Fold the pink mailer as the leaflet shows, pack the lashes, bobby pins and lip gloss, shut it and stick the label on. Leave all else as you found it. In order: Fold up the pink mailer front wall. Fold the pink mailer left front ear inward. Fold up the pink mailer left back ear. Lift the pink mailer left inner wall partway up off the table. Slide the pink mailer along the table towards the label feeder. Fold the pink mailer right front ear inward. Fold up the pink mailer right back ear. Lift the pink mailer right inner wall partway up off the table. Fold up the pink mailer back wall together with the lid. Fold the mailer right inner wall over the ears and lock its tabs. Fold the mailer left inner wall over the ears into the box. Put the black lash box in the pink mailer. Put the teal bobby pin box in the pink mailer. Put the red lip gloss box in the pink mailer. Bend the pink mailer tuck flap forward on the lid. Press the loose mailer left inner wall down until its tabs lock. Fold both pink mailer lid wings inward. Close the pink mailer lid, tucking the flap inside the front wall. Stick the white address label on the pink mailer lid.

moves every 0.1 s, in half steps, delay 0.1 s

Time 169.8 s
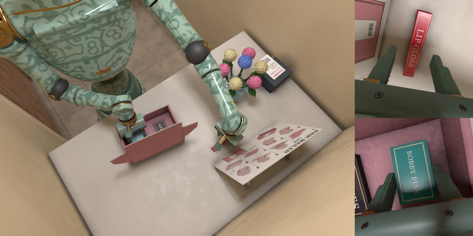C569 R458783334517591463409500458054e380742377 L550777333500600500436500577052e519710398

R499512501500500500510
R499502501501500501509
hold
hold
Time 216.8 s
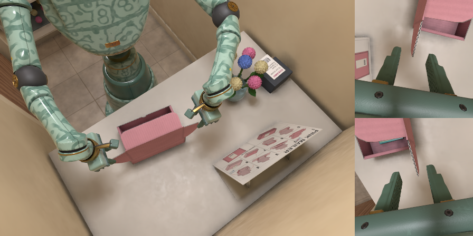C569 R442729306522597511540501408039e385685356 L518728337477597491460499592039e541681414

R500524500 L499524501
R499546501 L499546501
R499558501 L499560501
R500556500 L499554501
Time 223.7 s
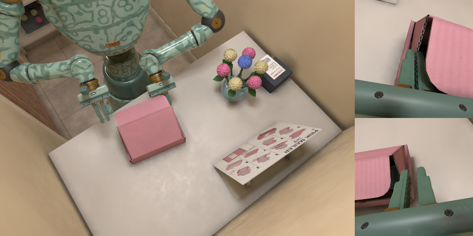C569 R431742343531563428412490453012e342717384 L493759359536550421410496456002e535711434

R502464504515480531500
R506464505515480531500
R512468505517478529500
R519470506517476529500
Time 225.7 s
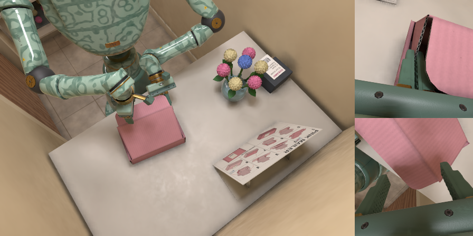C569 R459729347499600503503503400077e389694361 L493759359536550421410496456002e535711434

R534508504524470506500
R533512503524470506500
R528520502524470503500e560474518
R521530501523472502500
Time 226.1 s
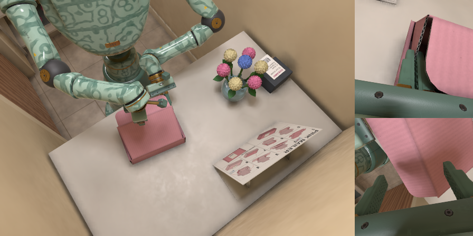C569 R466732348491597523526524407085e405687365 L493759359536550421410496456002e535711434

R511554497518480501500
R507572495511486500500
R503554497
R500522497500498500500
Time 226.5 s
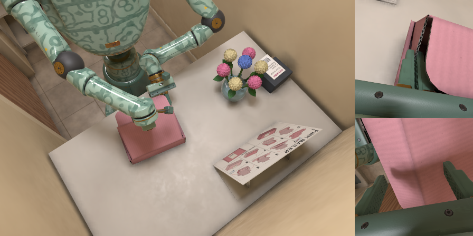C569 R468743348487594531536534413085e414686370 L493759359536550421410497456002e535711434

hold
hold
R499514501
R496526504500498500500
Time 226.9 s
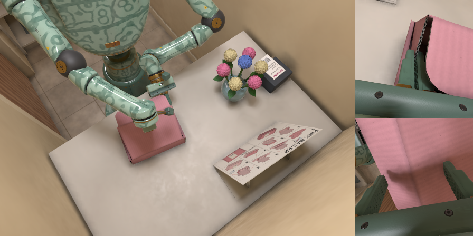C569 R468744347487594531536533413085e415686371 L493759359536550421410496456002e535711434

R495526506
R497518506 L500500500500500500510
R497510503
hold
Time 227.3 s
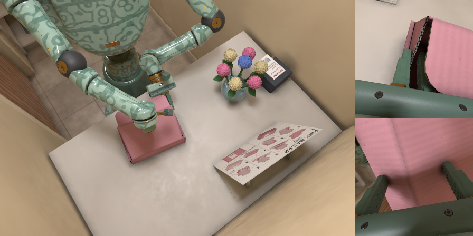C569 R467749348487594531537533413085e415688372 L493759359536550421410497456012e535711434

R499504501500500500500
R499502501 L497496503
L495488517
L496480534e512498517
L519474545e531484529
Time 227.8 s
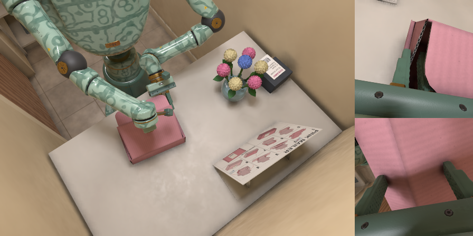C569 R467749348487594531538533414085e415688372 L493759361536550421410497456012e535711435

L544468544500502500500e550466538
L543444527504506501500e555450529
L527418500510512504500e550438511
L517418470517518505500e546426491
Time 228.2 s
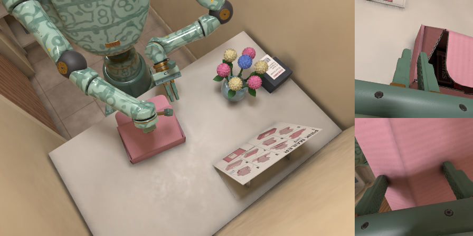C569 R467749348487594530537533413085e415688372 L499751369534551421409496458012e544705441

L519432447521524506500
L525462425521526506500
L528484411520528508500
L529500404522528509500
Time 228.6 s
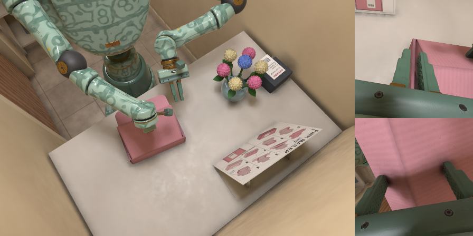C569 R467749348487594530537533413085e415688372 L503737359520563425404497472012e552689438

L526504404520528511528e503450459
L525512403519530509500
L522520406519530509540
L515538413517530511531
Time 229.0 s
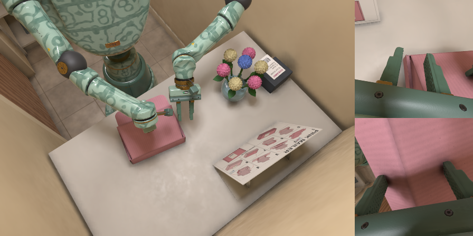C569 R467749348487594530537533413085e415688372 L509738339502574432401494491040e552679430

L507554419517530511540
L499570431516530509531
L491578440515530511513
L483590454512526511500
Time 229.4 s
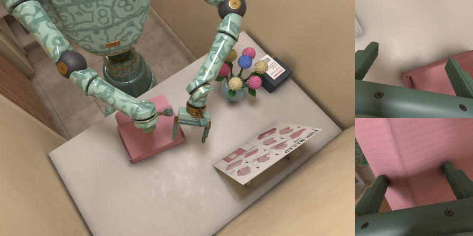C569 R467749348487594530537533413085e415688372 L511748322482581444402486511102e544678416

L475594466509522508500
L467602480506514505500
L463596490
L470568505501500499500
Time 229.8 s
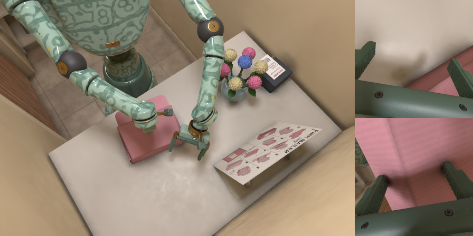C569 R467749348487594531537533413085e415688372 L506766314468582453406478526110e526692406

L479536514
L491514513
hold
L499502504
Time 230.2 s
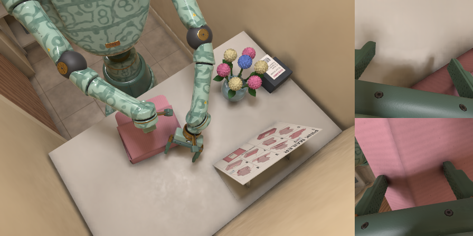C569 R467749348487594531537533413085e415688372 L502776315469583453406479525110e520697405

hold
hold
hold
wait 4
R497508503486500495500 L497498503
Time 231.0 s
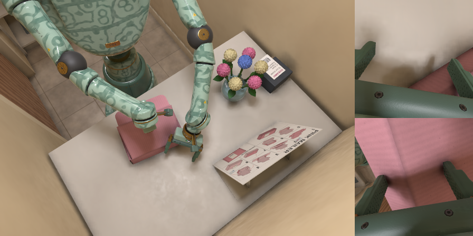C569 R467749348487594531537533413085e415688372 L502776315469583454406479525110e520697405

R497516506471500487496
R495520506465500484500
R496518504467500486493
R500518500468500487500
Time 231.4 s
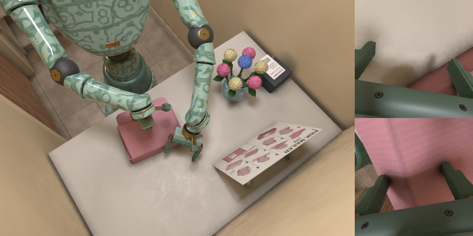C569 R467752349494599515539517410081e404698370 L502776316469583454406479526110e521697405

R501516499471500487494 L501500501
R501514496473500488500
R501514493471500487492
R503514494471500487500
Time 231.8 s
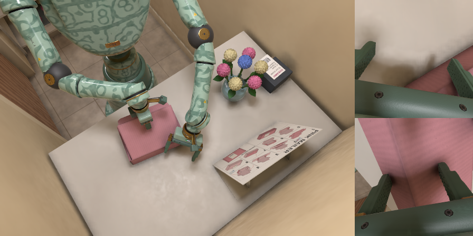C569 R467755349502600495540494408071e396705371 L502776316469583454406479525110e521697405

R501514496471500487494
R500516497473500488500
R499520501474500490495
R497522506474500490497
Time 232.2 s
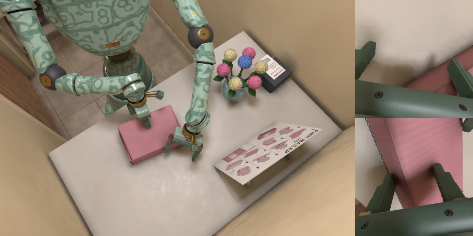C569 R467758348511596475538473412058e390709372 L502776316469583454406479525110e521697405

R496524507477500490500
R496522507483500492500
R496522507490500496500
R495518509501500501500
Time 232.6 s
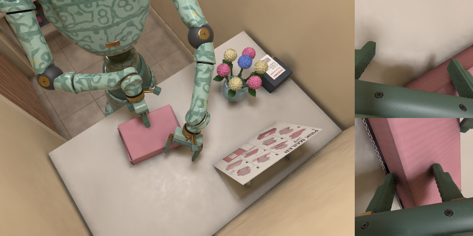C569 R467762350518590460536456418056e384714375 L502776316469583454406479525110e521697405

R493516513514500505510
R492514517523500510500
R492516517529500513509
R494520519529500513500
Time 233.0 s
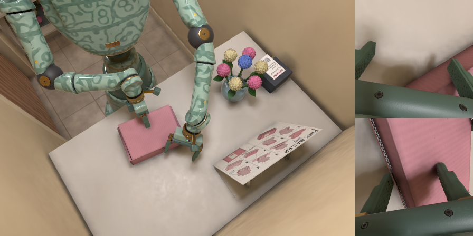C569 R466765352515593467537464415067e385714376 L502776316469583454406479525110e521697405

R495520514527500512500
R496522510526500510500
R497522506520500508500
R497520503512500505500
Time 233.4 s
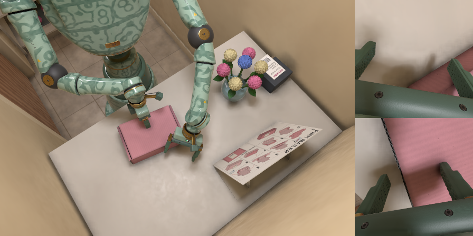C569 R465769355507599486540484410076e390713376 L502776316469583454406479525110e521697405

R499516501504500501503
R499512501
hold
hold
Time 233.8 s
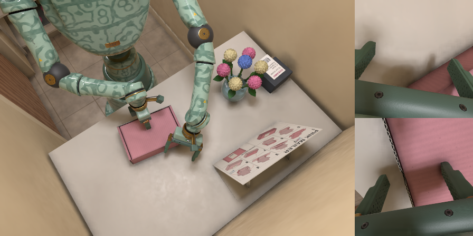C569 R465772355505599490540489409079e391713376 L502775316469583454406479526110e521697405

hold
hold
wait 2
L501500499
L503500497
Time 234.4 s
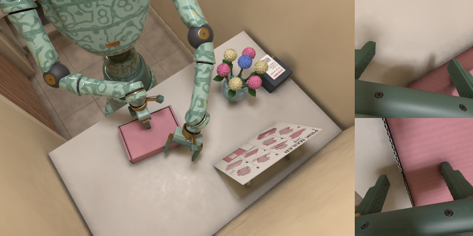C569 R465772355505599489540488409079e391713376 L502776316469583454406479526110e521697405

hold
hold
hold
R497468497506500503500 L517460508501498496497
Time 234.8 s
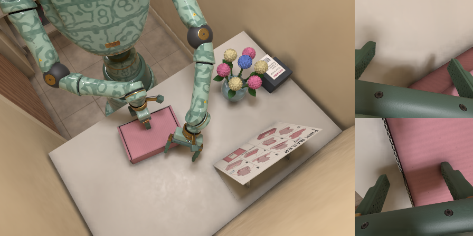C569 R465772355505599489540488409079e391713376 L502776316469583454406479525110e520697405

R491430489 L533422523501494490500e592430525
R477418465506500503500 L537414554502488483490
R457440446504500504473 L526436584505484477480
R442460427503500503500 L514458603508482474500
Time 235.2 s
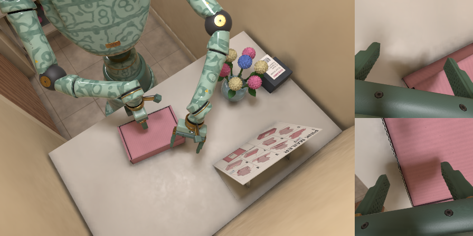C569 R461760351503600493540492409079e389710372 L508763323480586453403488519087e535685409

R439474419504500501460 L507476610509482473489
R440480417504500501474 L506492614509482473500
R442480419503500503473 L506502614508484474489
R440482420503500503500 L506508614508486477500
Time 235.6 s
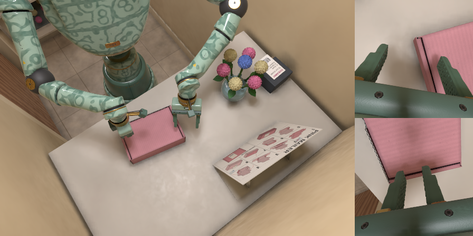C569 R449755334502600496540495408011e382705366 L509758345502590456400506507065e547676418

R442484424 L507512616508488477491
R463488452 L510518613506492476500e515512533
L513520610502496474492e512514531
R499498499500500500500 L517524614500498473500e510522534
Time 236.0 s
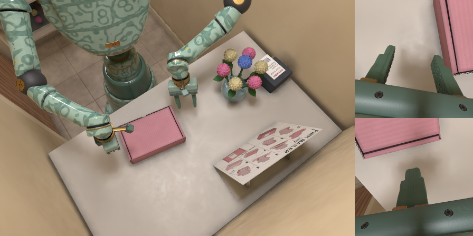C569 R439752321502600497540497408000e378700362 L511761368520590460402522500048e551677426

L523524611499498472493e509530538
L527526607497500470500e506534538
L532526603499504469494
L538528603499506466500
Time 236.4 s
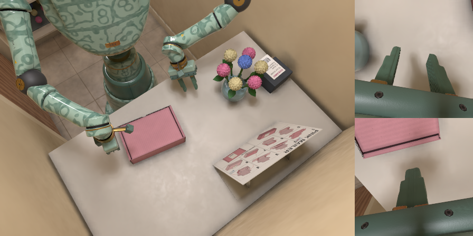C569 R439752321502600498540497408000e378700362 L516767391538583459409541500035e553683434

L545526599497504465497e499546559
L553526596496506463500e500544568
L561524590496508461500e499538575
L568522585496508461500e500526571
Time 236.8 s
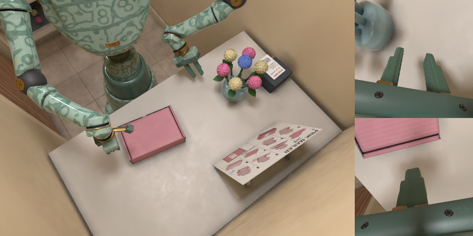C569 R440752321502600497540497408000e378700362 L526772411556570455422563502032e553691446

L575518581496510463500e501512569
L584512575496512466500e505500562
L590506567496514466500e506492558
L594498557497514468500e509482555
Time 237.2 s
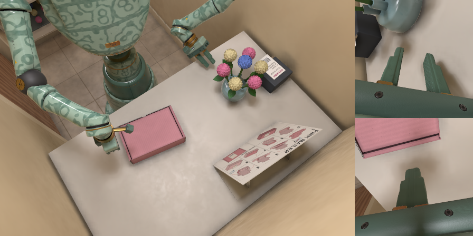C569 R440752322502600497540497408000e378700362 L542775427568552448442581505032e554694460

L600490549500516470500e510472551
L601480539502516474500e514460543
L605474531503518476500e516452539
L604470520506518479500e516448536
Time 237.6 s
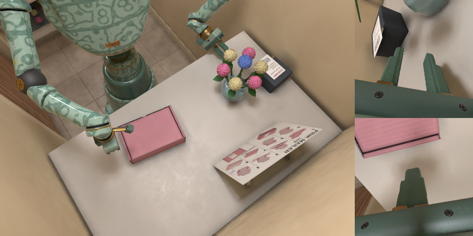C569 R440752321502600497540497408000e378700362 L563773436571538440461591511032e556689470

L605468513508518480500e513448533
L603476503508518483500
L597490495507518487500
L580506476505512491500
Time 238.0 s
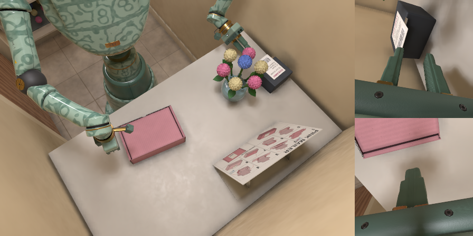C569 R439752321501600497540497408000e378700362 L585767438567531432476595520032e559679477

L557514465
L527512471
L508504488
hold
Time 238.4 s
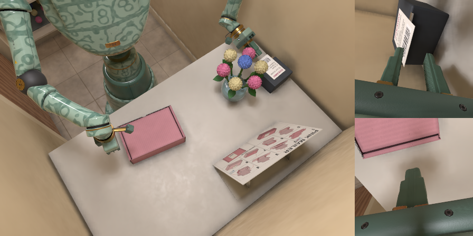C569 R440752321501600497540497408000e378700362 L595770432565531430479595523032e559680474

hold
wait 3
L499500501
hold
L499500501
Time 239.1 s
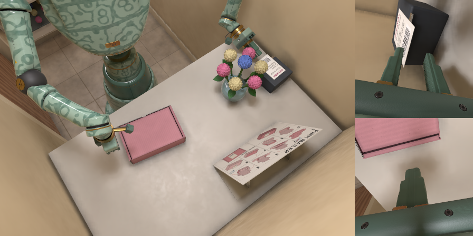C569 R440752321501600497540497408000e378700362 L595770432565531431479595523032e559681474

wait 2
L513498483
L527498465
L530498462
L522500474
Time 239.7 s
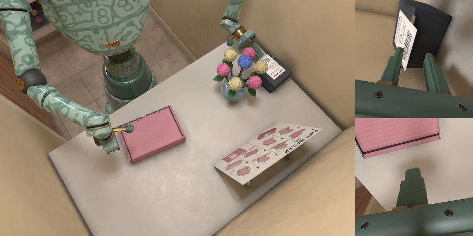C569 R440752321501600497540497408000e378700362 L598770429565531431479595523032e559681473

L511498488
hold
hold
hold
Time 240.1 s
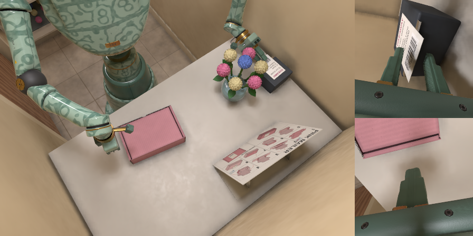C569 R440752321501600497540497408000e378700362 L601769426565531431479595522032e559681472

L500500500500500500468
hold
hold
hold
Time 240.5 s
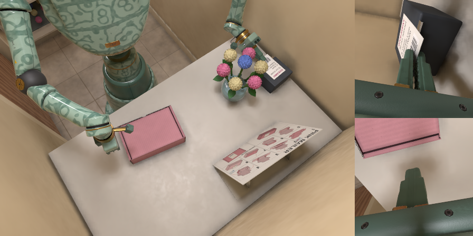C569 R439752321502600497540497408000e378700362 L601768425565529430480596522003e559681472

L499508501
L497498503
L497486503
L496468504
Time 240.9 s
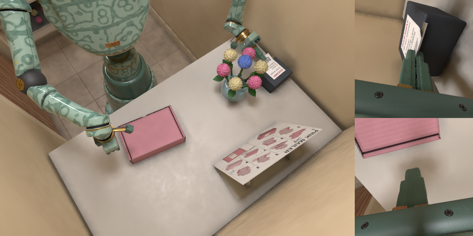C569 R440752321501600498540497408000e378700362 L601767425565529430481596522000e559680473

L490452510
R499498501 L485442519
L477442531
L465446544
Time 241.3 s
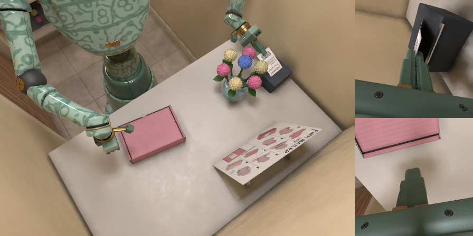C569 R440752321501600497540497408000e378700362 L598757428565531431479595523000e560671479

L465460541
L480480522
hold
hold
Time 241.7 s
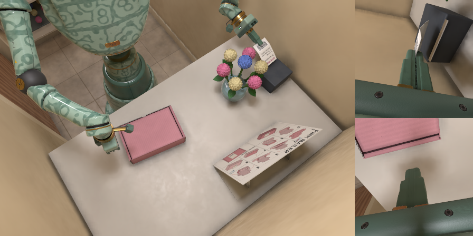C569 R440752322502600497540497408000e378700362 L593751435565531431479595523000e559663486

hold
L499498501
L493500507
L469510531503496500500
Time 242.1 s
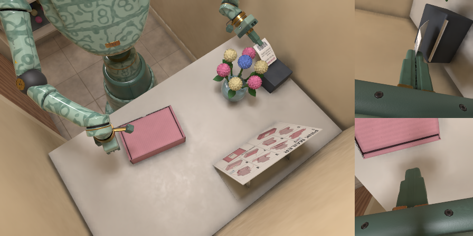C569 R440752321501600497540497408000e378700362 L593751434565531431479595522000e559663486

L441520557504492501500
L421524568506492503500
L413522567507494504500
L406522557507496504500
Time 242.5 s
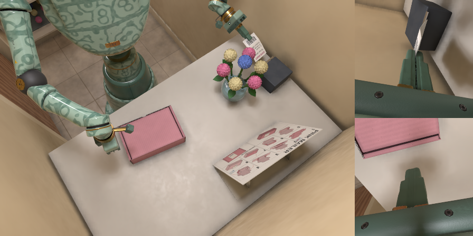C569 R440752321501600497540497408000e378700362 L580755446568534435476594525000e559665486

L404518548507500504500
L398516534507508504500
L393512521507512507500
L390506501507518507500
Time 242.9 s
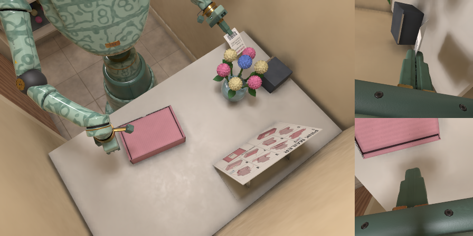C569 R440752321501600497540497408000e378700362 L560759455565540435474592531000e559672483

L389500484506524505500
L391496467502528504500e490534502
L393492453500532503500
L402486441497532500500
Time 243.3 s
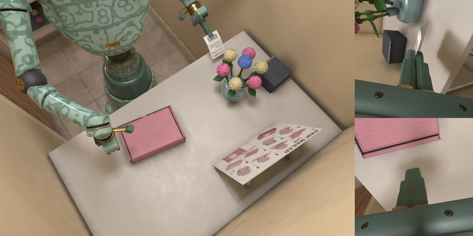C569 R440752321501600497540497408000e378700362 L537759451552545427476589538000e557680482

L408484428493532499500
L416482417490532496500
L426478409486530495500
L438476405483526495500e493532455
